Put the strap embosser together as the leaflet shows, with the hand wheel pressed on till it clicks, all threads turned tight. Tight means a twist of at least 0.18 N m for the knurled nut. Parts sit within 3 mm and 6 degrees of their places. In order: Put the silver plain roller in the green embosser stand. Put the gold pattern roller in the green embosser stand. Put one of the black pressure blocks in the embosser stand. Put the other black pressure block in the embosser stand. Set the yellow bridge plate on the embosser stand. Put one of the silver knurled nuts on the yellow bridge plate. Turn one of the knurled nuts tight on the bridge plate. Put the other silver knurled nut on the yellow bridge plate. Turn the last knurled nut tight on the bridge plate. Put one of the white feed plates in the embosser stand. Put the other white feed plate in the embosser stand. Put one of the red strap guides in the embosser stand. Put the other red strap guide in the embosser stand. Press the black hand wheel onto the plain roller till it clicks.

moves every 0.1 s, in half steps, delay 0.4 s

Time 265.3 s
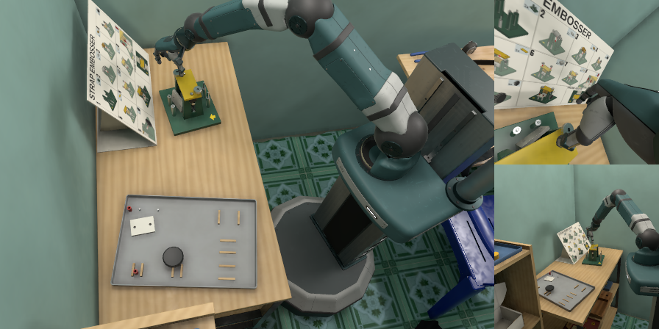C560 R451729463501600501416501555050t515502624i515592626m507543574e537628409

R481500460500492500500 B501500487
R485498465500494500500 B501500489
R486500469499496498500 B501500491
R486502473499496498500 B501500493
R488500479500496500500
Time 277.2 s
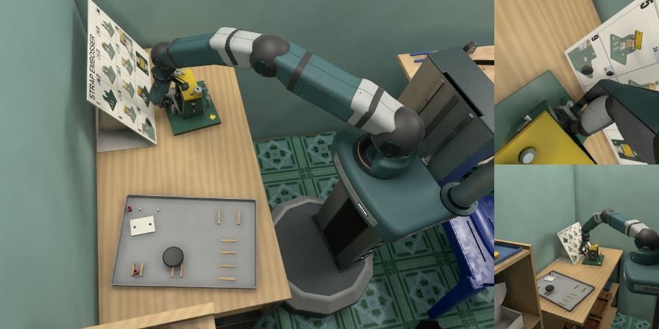C560 R452758451540584536422552465009t515529625i515564625m507543574e522658408

Rt500507499i500497500
hold
hold
Rt500504500i500496500
Rt500499500
Rt500498500i500496500
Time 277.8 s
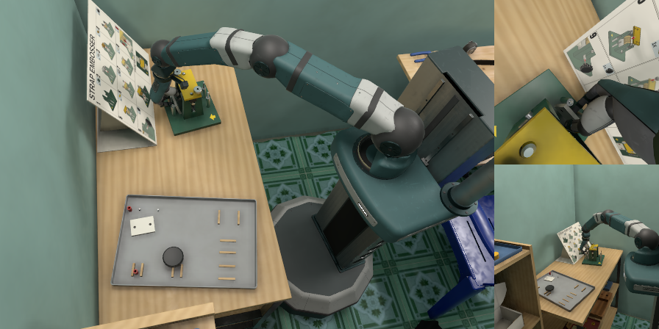C560 R453758451542584534422553467006t515532625i516563625m507543574e522659409

Ri501496500
Ri501496500
Ri501496500
Ri500496500
Rt500503499i500499499
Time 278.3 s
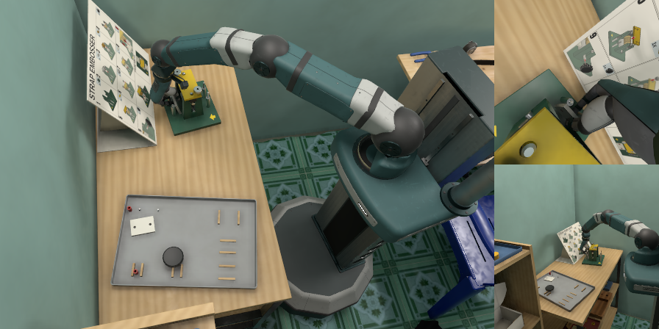C560 R453758451542584534422553467002t515534624i516558625m507543574e522659409

Rt500507498i500495498m500500498
Rt501509497i501494497m500500497
Rt501508498m500500497
Rm500500497
Rm500500497
